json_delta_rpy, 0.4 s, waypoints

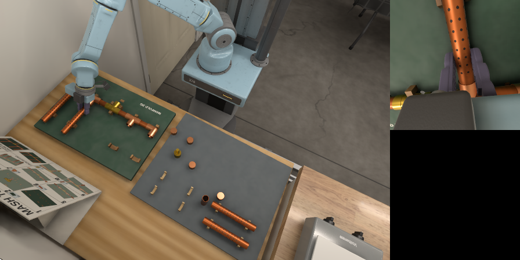R 574 -318 38, 42 0 -91, -1 -100 0, 20. Base. Camera 873 254 883, -45 -17 -88, -46 89 7

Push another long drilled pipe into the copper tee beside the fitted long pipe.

{"arm": {"position": {"x": -5.6, "y": 0.0, "z": 0.1}, "rotation": {"roll": 0.0, "pitch": -0.1, "yaw": 0.0}, "grip": 0.01}}
